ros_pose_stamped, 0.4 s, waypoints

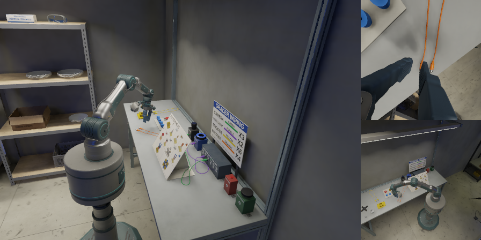R 242 624 83, -13 -14 -98, -62 -76 19, 21. Base. Camera 467 -1185 957, 4 90 -43, 100 -3 3
pose: {position: {x: 0.2420, y: 0.6243, z: 0.0825}, orientation: {x: 0.937, y: -0.335, z: -0.036, w: 0.087}}
gripper: {position: 0.0207}
base: {forward: 0.0000, left: 0.0000, turn_left: 0.000}

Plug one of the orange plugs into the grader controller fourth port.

pose: {position: {x: 0.2054, y: 0.6315, z: 0.0628}, orientation: {x: 0.955, y: -0.248, z: -0.063, w: 0.151}}
base: {forward: 0.0000, left: 0.0001, turn_left: 0.000}
